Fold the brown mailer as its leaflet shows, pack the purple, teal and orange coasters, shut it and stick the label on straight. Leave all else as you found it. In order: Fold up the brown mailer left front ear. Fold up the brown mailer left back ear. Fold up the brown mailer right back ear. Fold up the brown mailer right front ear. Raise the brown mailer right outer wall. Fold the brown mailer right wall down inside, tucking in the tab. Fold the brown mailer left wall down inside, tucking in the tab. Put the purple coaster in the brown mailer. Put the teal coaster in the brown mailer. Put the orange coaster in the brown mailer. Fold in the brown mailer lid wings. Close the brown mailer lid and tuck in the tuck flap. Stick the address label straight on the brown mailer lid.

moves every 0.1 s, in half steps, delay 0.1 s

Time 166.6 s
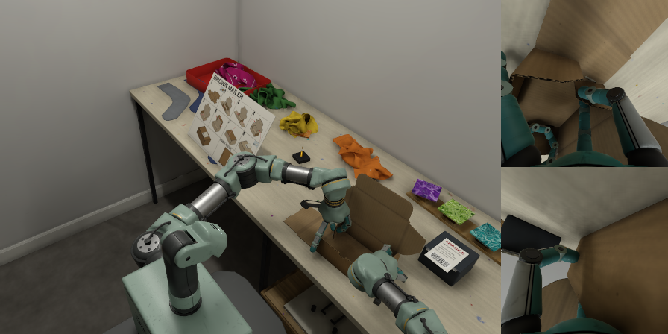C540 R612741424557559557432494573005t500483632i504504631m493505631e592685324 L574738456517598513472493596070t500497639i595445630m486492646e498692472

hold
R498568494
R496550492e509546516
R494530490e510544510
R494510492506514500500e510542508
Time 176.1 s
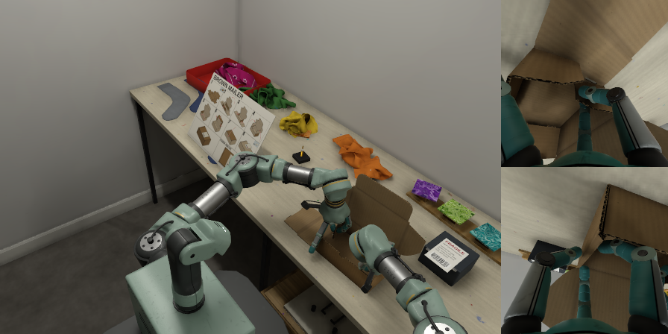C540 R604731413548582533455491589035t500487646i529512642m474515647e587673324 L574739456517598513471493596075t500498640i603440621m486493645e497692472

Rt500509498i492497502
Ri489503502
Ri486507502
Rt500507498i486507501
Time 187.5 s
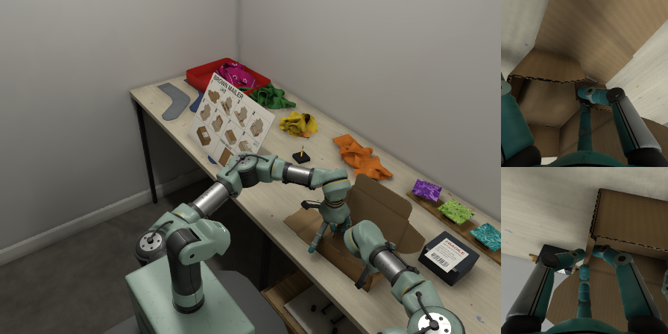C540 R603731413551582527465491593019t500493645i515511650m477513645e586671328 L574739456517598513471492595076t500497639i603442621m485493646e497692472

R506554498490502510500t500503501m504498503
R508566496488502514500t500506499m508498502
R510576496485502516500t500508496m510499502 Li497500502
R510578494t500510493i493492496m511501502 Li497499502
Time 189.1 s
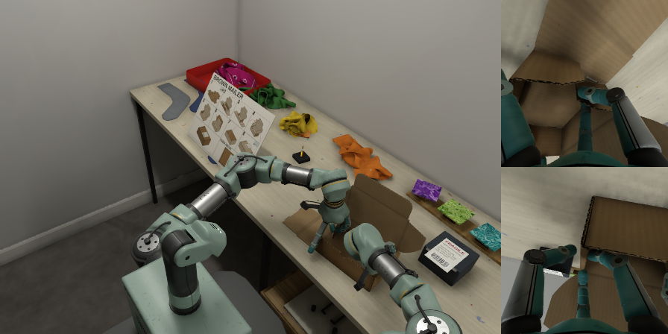C540 R603733414550582529464489593031t500478645i506509647m466516644e588674329 L574739455517598513471492595075t500497639i602443622m485494646e498693472

hold
hold
R510552492484502511500
R508540492486502510500
R508528494488502508500e499506522 L500512502
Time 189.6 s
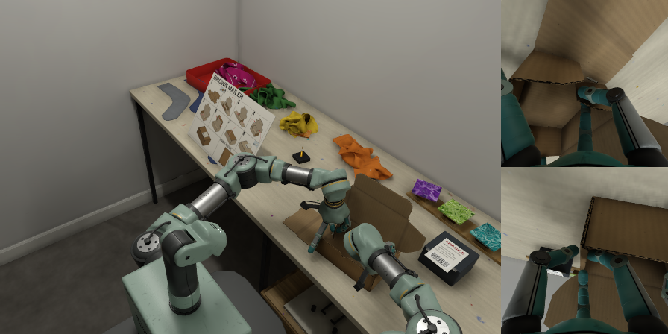C540 R603734414550582528464490593031t500481646i506509646m465519646e588674329 L574739456517598513471492595075t500497639i603443622m485494646e498693472

R506516492490504506500 L496512500
R504508492492502504500t500501501m517501500 L492512498
R502490494m507501500
R500490492498502500500 L490510498
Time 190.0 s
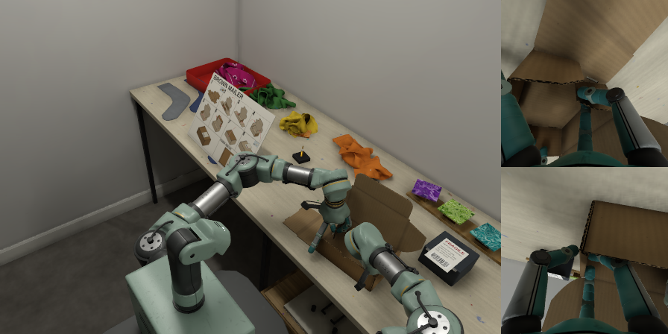C540 R604735414549583526465492593026t500481647i508510647m479524647e587673330 L574739456517598513471492595076t500496639i603443621m485494646e498692472

R498494494t500501500
R498498494500502500500
R500498496
hold
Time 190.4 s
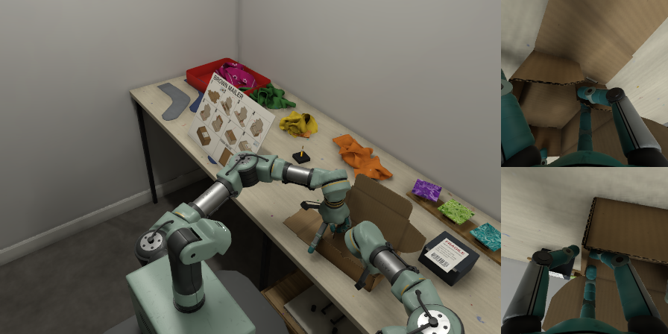C540 R604734414549583525466492594027t500482647i511510648m481526648e586672329 L574739455517598513471492595076t500496639i603443622m485494646e497692473

R500500496500498500500
R500502500502486500500
R502504502502472498500
R506502504502462496500
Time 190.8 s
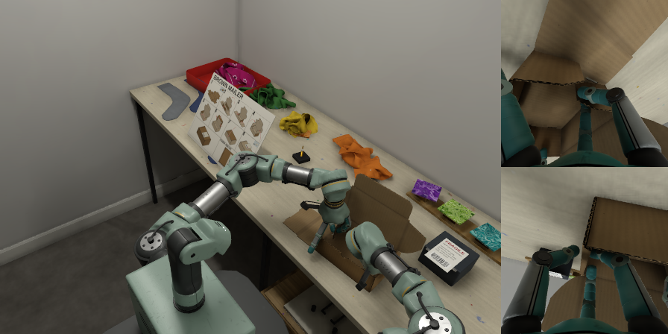C540 R604734414548583528462491592026t500482647i511508648m481526648e587672328 L574739455517598513471492595076t500496639i603443622m485494646e497692473

R508500504502460494500
R508494506502464494500
R508488504504474494500
R508482502504490496500
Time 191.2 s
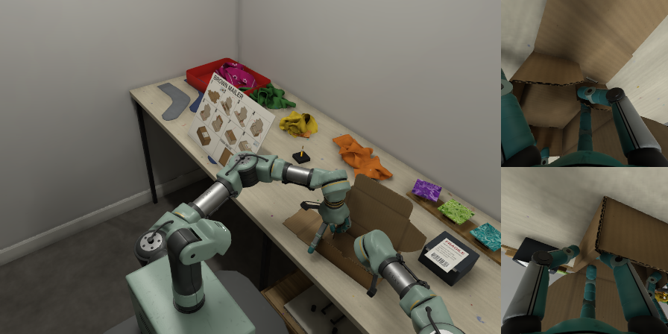C540 R605734415543582539442492581026t500482647i511507648m481526648e589676322 L574739455517598513471492595076t500496639i603443622m484494646e497692473

R506480498504506496500
R502482496502522496500
R500488494502532498500
R498496492502534498500i494492496
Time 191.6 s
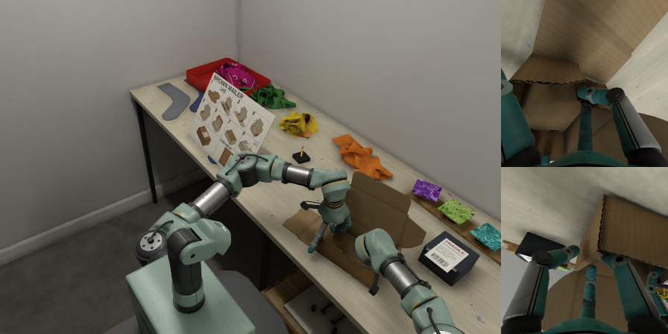C540 R605731416544580540443491582027t500482647i511509649m481526648e589675322 L574739455517598513471492595076t500496639i603443622m484494646e497692473

R498500492502532500500
R500500492500522498500
hold
hold
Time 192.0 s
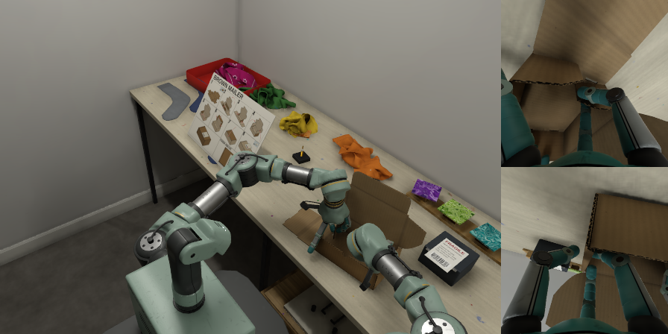C540 R605731415552580531459491591028t500482647i512510649m481526648e587673326 L573739455517598513471492595076t500496639i603443622m484494646e497692473

hold
Rt500511499i497494497m496487499
Ri497491496
Ri497489495m496487498
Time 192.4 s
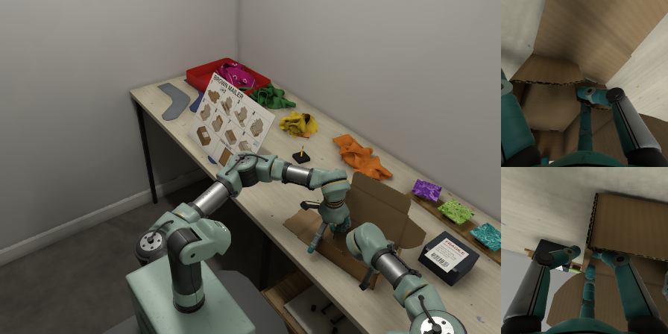C540 R605731415552580531460491591023t500487647i513510649m480522648e587672327 L574739455517598513471492595076t500496639i603443622m484494646e497692473

Rt500505498i495487494m496487497
Rt500508496i493486493m497486497
Rt500511494i490485492m498486497
Rt500515492i488486491m498486498
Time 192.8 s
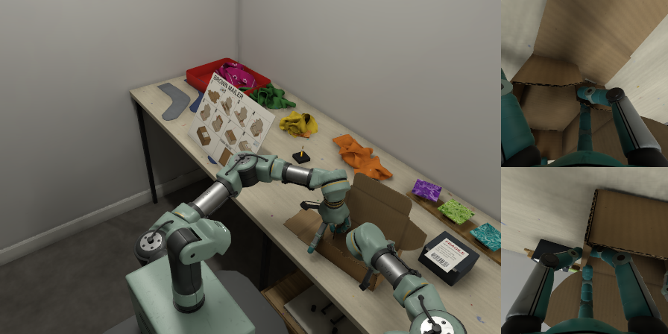C540 R605731415552580531459491591019t500490647i513507647m479519646e587672327 L573739455517598513471492595076t500496639i603443622m485493646e497692473

Rt500518490m499485499
Rt500520489i487487491m500485500
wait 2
Rt500490499i508504500m491505499
Rt500491498i508503499m493503498
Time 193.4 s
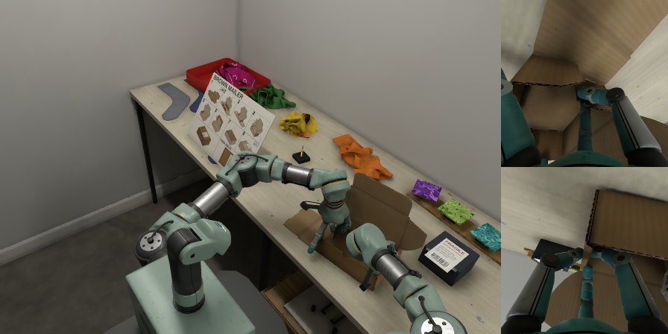C540 R605731415552579531459491591019t500491647i513507648m480519647e587672326 L574739455517598513471492595076t500496639i603443622m485493646e497692473

Rt500491498i508503499m492503498
R498500498t500495500i508502499m492503498
Rt500500502i504499500m497501501
Rt500503502i500496501m500501502
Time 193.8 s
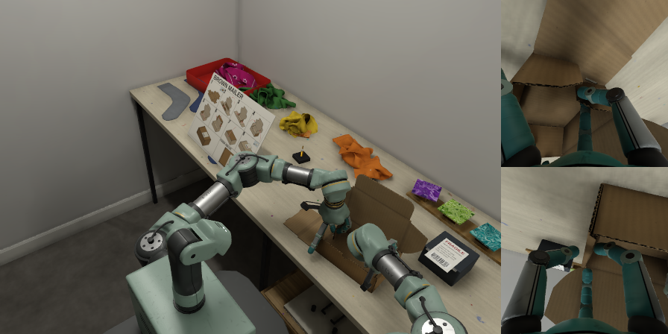C540 R606731414552580531460491591037t500482645i522512647m472522645e587672326 L574739455517598513471492595076t500496639i603443622m485493646e497692473

Ri494494501
Ri494494501m503499500
Ri493495501m502499500
Ri491495500
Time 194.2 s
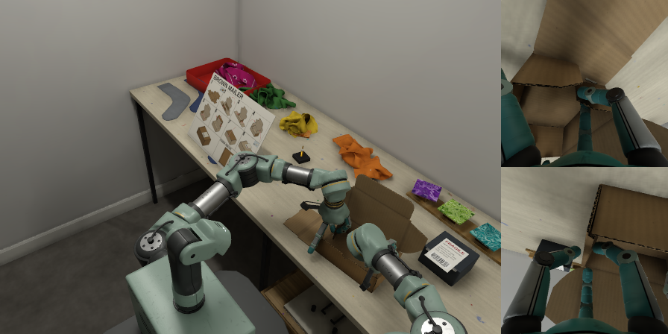C540 R606731414552580531460491591034t500485647i521510649m472523646e587672326 L574739455517598513471492595076t500496639i603443622m485493646e497692473

Ri488495497
Ri488496495
Ri494498496
Ri502499498
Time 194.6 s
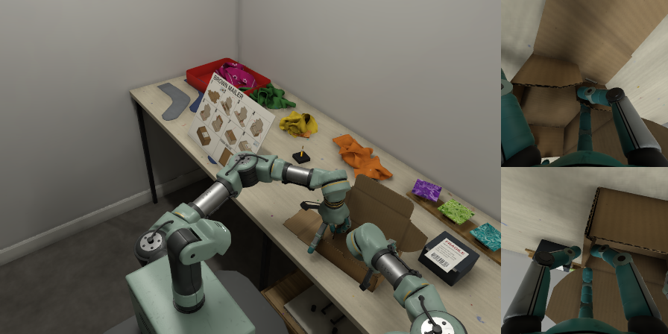C540 R606731414552580531460491591029t500485647i514510649m473522646e587672327 L574739455517598513471492595076t500496639i603443622m485493646e497692473

R498500500500508500500i508499499e497502522
R496498500500514500500i511497499
R494498500500514500500i512495498
Ri509494499
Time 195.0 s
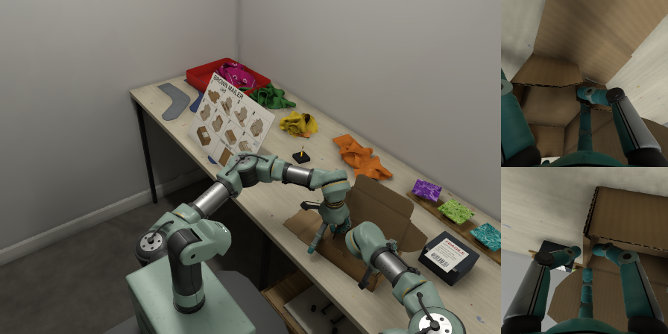C540 R606731414554580528465491593033t500485647i521510647m473522646e586671328 L574739455517598513471492595076t500496639i603444622m485493646e497692473

Ri503495500
Ri494497501
Ri489502502
Ri486507501
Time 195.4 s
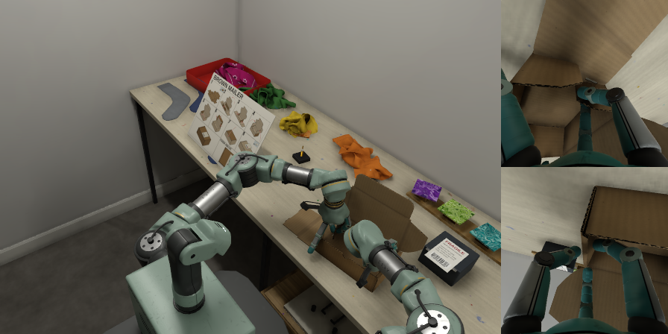C540 R605730414554580527467491594035t500485647i525508648m473522646e586670329 L574739455517598513471492595076t500496639i603444622m485493646e497692473

R498502500t500509499i492506499m506490500
Ri487496496
Ri488489494
Rt500507498i490484493
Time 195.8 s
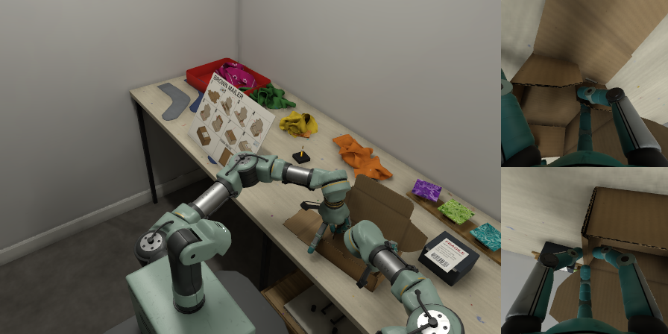C540 R606731414554580527467491594021t500490647i513514648m477514647e586670329 L574739455517598513471492595076t500496639i603444622m485493646e497692473

Rt500510496i492480491
Rt500513494i494482492
Rt500515491i495483492
Rt500517489i497483493
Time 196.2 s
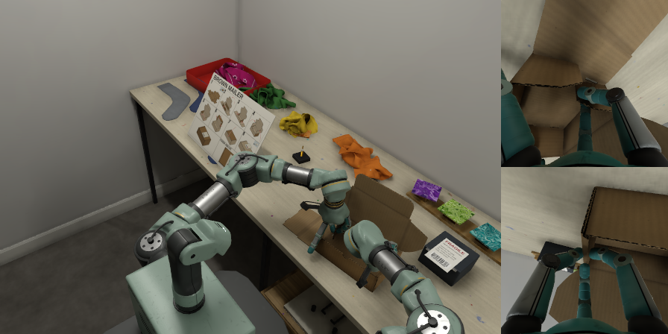C540 R605730414554580527467491594016t500491647i511510646m479512646e586670329 L574739455517598513471492595076t500496639i603444622m485493646e497692473

Rt500517488
hold
Rt500501500i503496501
Rt500502500i506494502m499499501
Rt500503500i507492502
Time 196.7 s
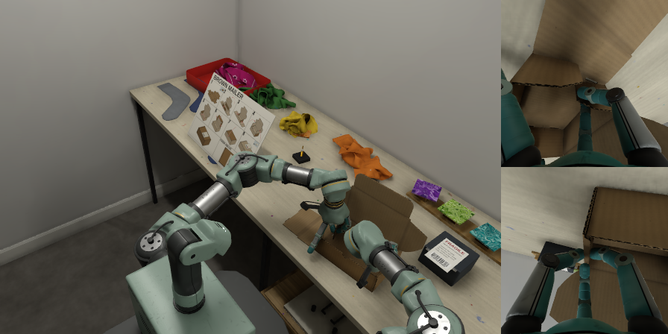C540 R606730414554580527467490594016t500493646i511510646m479513646e586670329 L574739455517598513471492595076t500496639i603444622m485493646e497692473

Rt500506498i507489501
Rt500509497i505488500
R498506500498500500500t500511495i501489498m501500500
R498512500496500502500
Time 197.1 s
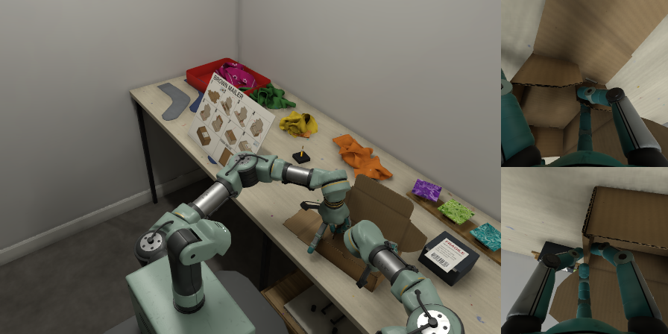C540 R605730414554580527467491594020t500491648i518507649m478512647e586670329 L574739455517598513471492595076t500496639i603444622m485493646e497692473

R498522500494500504500
R498530500492500508500t500502498i493501497
R500542500488500512500t500503496i491502496m501501499
R500552500483498517500t500504495i490501495m503503498 Li496497502
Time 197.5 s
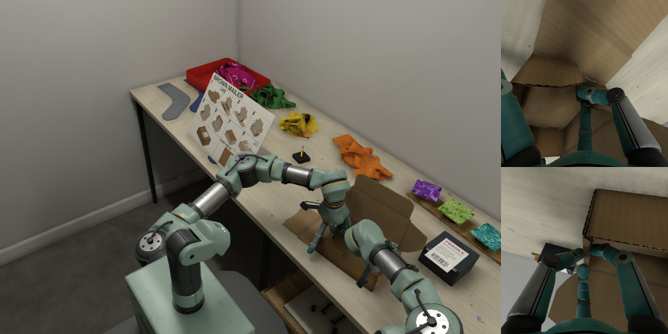C540 R605731414553581525467492594019t500492647i515509648m475510647e586671330 L573739455517598513471492595076t500496639i603444622m484493646e497692473

R502556502479498519500t500506494i492498495m510506498 Li495495501
R502562500477500521500t500507495i494494496m517505498 Li494493501
R502562498479500519500t500509497i498491498m514507502 Li496495500
Li499498500
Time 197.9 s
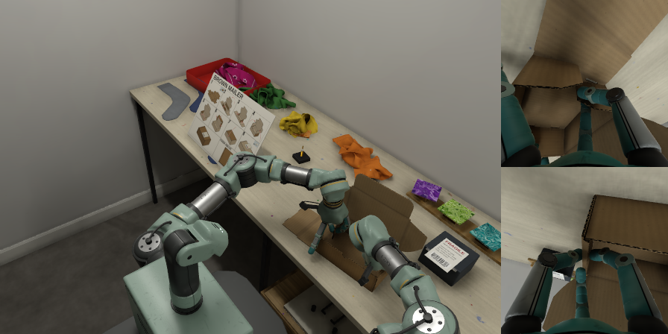C540 R605733414548585521467495594021t500492644i510511645m469510643e586672332 L573739455517598513471492596076t500496639i599439623m484494646e497693473

Li503503499
Rt500503500i505496502m513505503 L502512498
Rt500504500i508494503m514507503 Li502507501
Rt500506499i510492503 Li503507501
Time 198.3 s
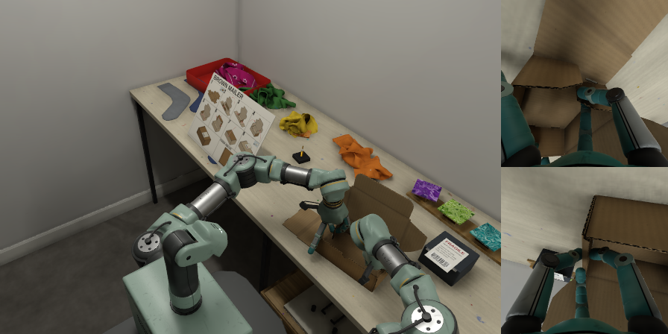C540 R605733414547586520466496594022t500491647i512510646m469509643e586672333 L573739455517598513472492596076t500496639i600440623m484494646e497693473

Rt500509497i509491502m514507503 Li503507501
R502554496490502510500t500511495i504492500
R500542496498502502500t500513493i497494498 Li499501501
R500528496504502496500 Li496496502
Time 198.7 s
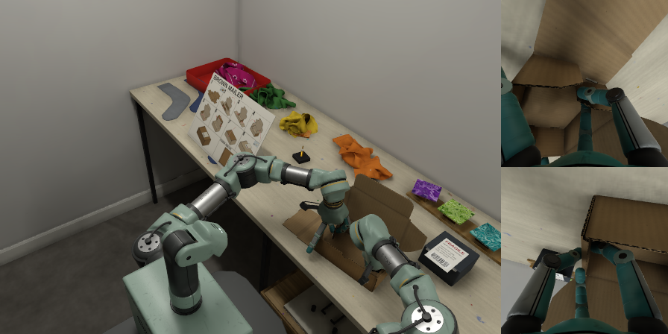C540 R605733414547586521467496594026t500492648i520506649m469509643e586672333 L573739455517598513471492595076t500496639i604447623m484494646e497693472

R498512496508500492500
R498500498506500492500t500501498i491501496m512504502
R496488500504500494500t500501497i487502495m514507502
R496484502502494496500t500501496m514508501 Li496501504
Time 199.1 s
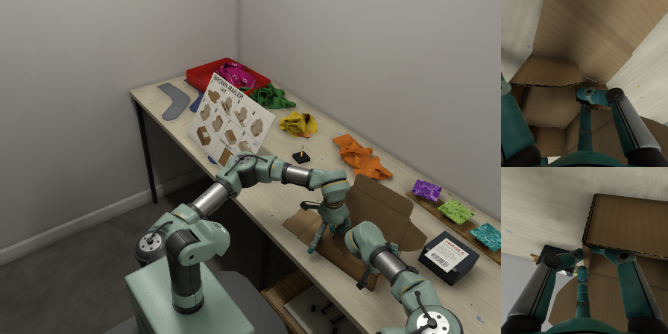C540 R606733414553581526467491594023t500493646i519510649m472512647e587672330 L573740455517598513472492596077t500495638i602442622m484493646e497693473

R494488500502482498500t500502497i490499496m515507501 Li497500503
R494494500500478498500t500502498i492498496m518505497 Li496500504
Rt500502501i491498495m519504494 Li495500504
Li495499504
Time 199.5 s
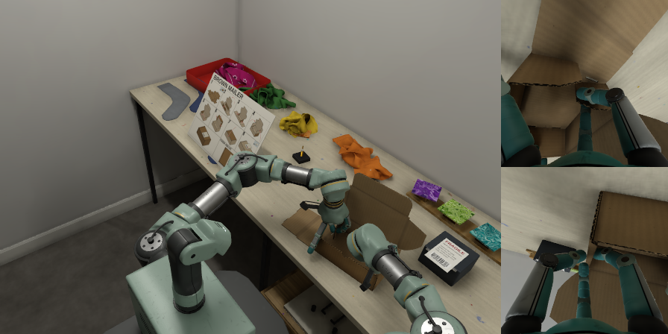C540 R606731414552579531460491591017t500495643i512516647m478511649e587672326 L573740455517598513472492596077t500495638i602441622m484494646e497692473

Rt500499502i492497495m495506498
Ri492498495m495507498 Li495501504
Rt500498502i492499495m495508498
Rt500499501m496511499
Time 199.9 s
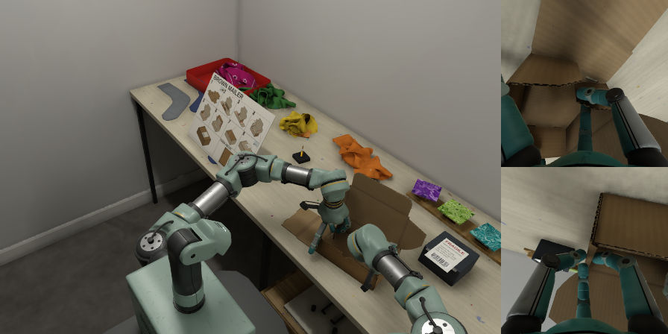C540 R606731414552580531458491591017t500494645i506518643m478510645e587672326 L573740455517598513472492596075t500495638i598442626m484494646e497692473

Rm498513500
Rm502514502
R494500502500498500500
hold
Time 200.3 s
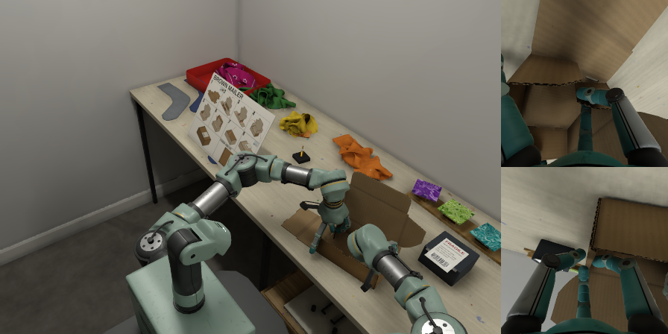C540 R606731414552580531459491591022t500494646i503521642m474513646e587672326 L573740455518598513472492596073t500495638i595443628m484495646e497692473

R494500502
Rt500497501i507504499m491505500
Rm491505499
Ri508503499m491504499
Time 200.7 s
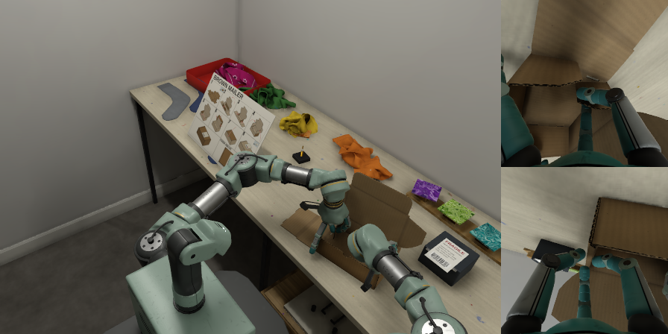C540 R606731414552580532458491590026t500492646i505521641m471518647e587672326 L573740455517598513472492596073t500495638i595443628m484495646e497692473

Ri510496503
Rt500499500i508491505m500501500
Ri505489504m502500501
Ri502492503
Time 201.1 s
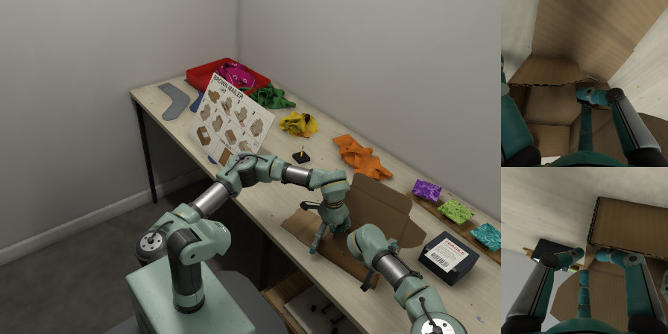C540 R605731414551580532458491590033t500490647i516518644m465519646e587672326 L573740455517598513472492596073t500495638i595443628m484495646e497692473

Ri502491503
Ri502487502
Ri503486502
Ri503486500
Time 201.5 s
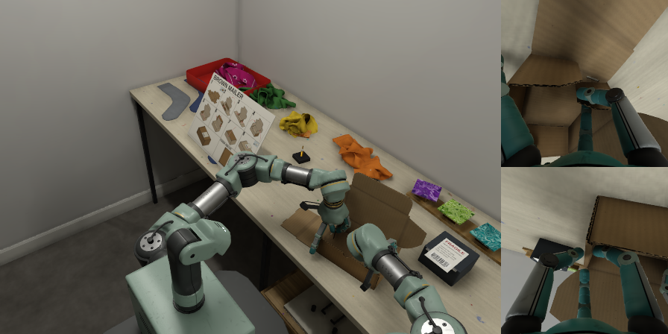C540 R605731415551580532457491590030t500490647i518512648m467519647e587672326 L573740455517598513472492596073t500495638i595443628m484495646e497692473

Ri502488498
Ri503492497
Ri506497498
Rt500504500i499496497m508495500
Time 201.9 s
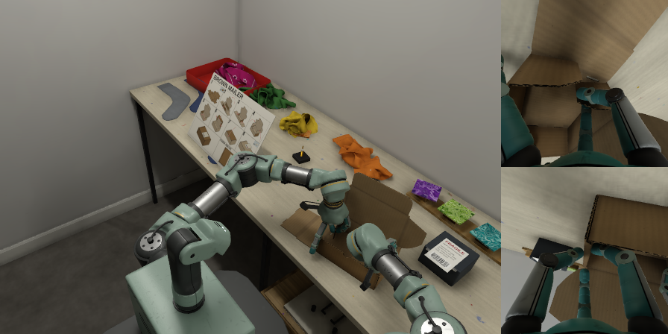C540 R605731415551580532457491590030t500490647i519508648m467519647e587672326 L573740455517598513472492596073t500495638i594442628m484495646e497692473

Rt500503500i493495496
Rt500502500i487495495
Rt500501499i486495495
Ri487496497
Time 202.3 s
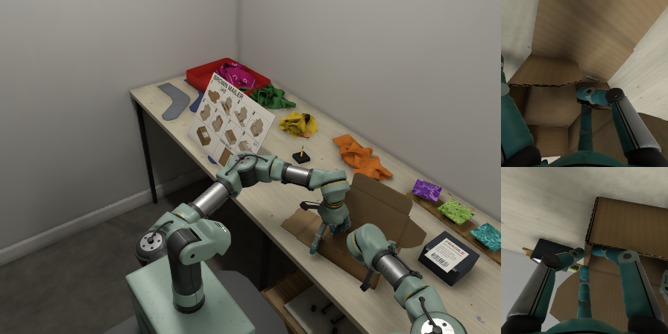C540 R605731415551580532458491590023t500492647i517510646m474515647e587672326 L573740455517598513472492596073t500495638i594442628m484495646e497692473

Rt500502498i489494497
Rt500502498i491492498
Rt500503498i494489498
Ri496487497
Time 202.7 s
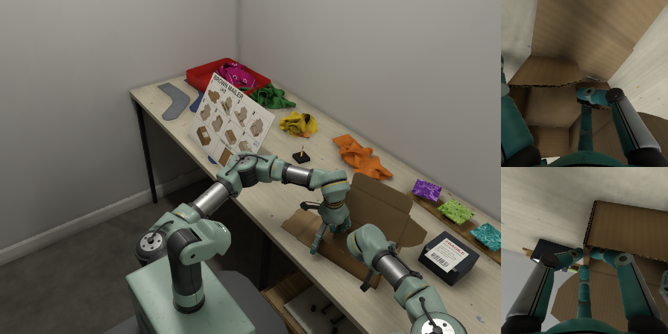C540 R605731414551580532458491590020t500491646i512511647m475514647e587672326 L573740455517598513471492595073t500495638i594442628m484495646e497692473

hold
hold
hold
R498504498
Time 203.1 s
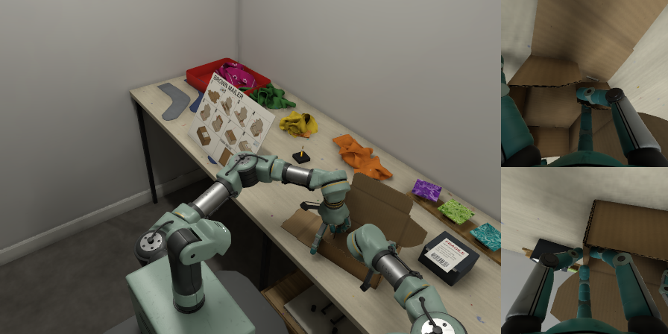C540 R605731415551580532457491590020t500491647i513509648m475514647e587672326 L573740455517598513471492595073t500495638i594442628m484495646e497692473

R498510500498500502500
R498516500496500504500 L496510500498496502500
R498522498494500506500t500502500i503500499 L496510500498492502500
R498528498492500506500t500503500i507501499 L496510498500488502500
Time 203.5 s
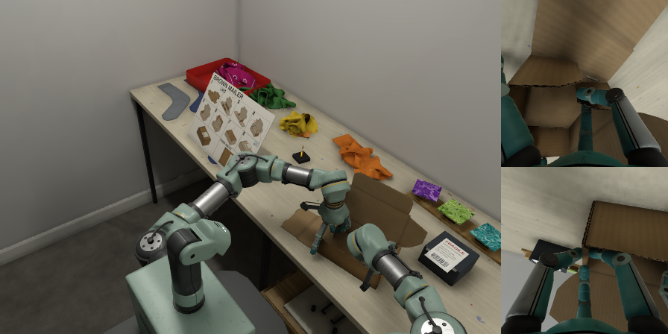C540 R605731415550580532457491590019t500490647i511508647m475514647e587673326 L573740455517598513470492595073t500495638i594442628m484495646e497692473

R500534498492500508500t500505500i509501499m502500500 L496510498500486500500
R500534498492500508500t500508498i511499499m504500501
Rt500510496i513497500m507500501e503516524
Rt500511494i513495502m508499502 Li502501499
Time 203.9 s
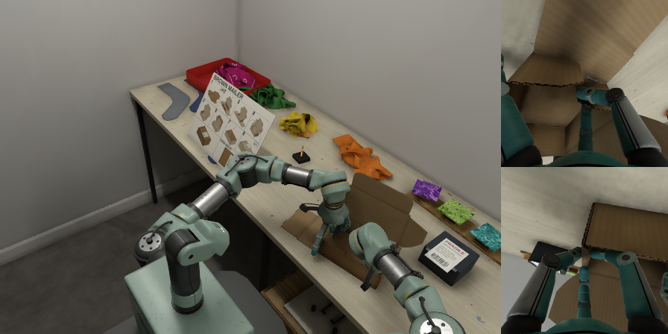C540 R605732415548582531457492590022t500491648i514510645m473515646e588673327 L573740455517598514464492593073t500495638i595444628m483495647e497693472

Li503501499
hold
Li500501501
R498536498492500504500 Li493504507
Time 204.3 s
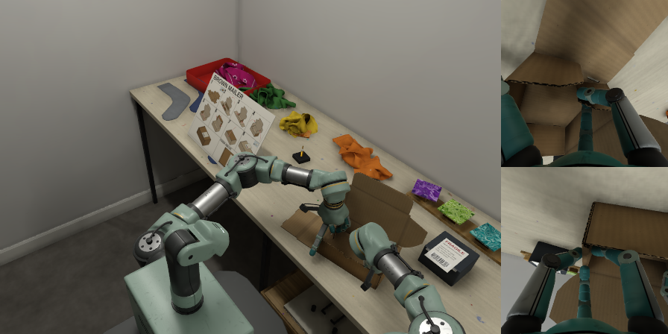C540 R605732415548582531458491590024t500491648i518509646m474515647e587672327 L573740455517598514464493593078t500495638i603442621m483495647e498693472

R498538498488500508500 Li492502508
R500542498480500513500 Li490501508
R500548500471500521500t500501498i496499500m502499500
R502556500467500525500t500503497i491499500m503498500
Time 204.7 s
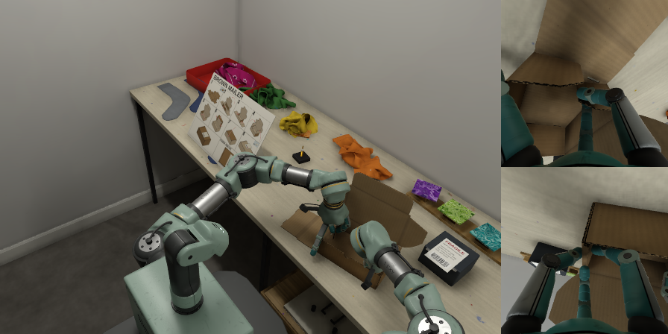C540 R605732415547584528458493590026t500491648i520509647m474515646e587672327 L573740455517598514464493593074t500495638i597444627m482495647e498693472

R502564498467500525500t500505496i489501501m506498501 Li501500499
R506570496469502523500t500509494i489501500m510500503 Li504501498
R504574492473502521500t500514493i491499499m512503503 Li505502498
Rt500518491i496496497m514506502 Li504502498
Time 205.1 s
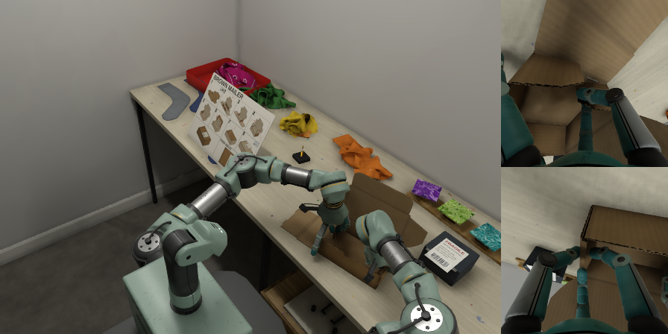C540 R605732416540589520457499590024t500487647i510511648m471512641e586671333 L573740455517598514464493593075t500494638i597444627m483495647e498693472

R504576490
Li496502505
Rt500504500i511495499m510499503 L500510500500498502500i492501506
Rt500505500i514493499m510499503
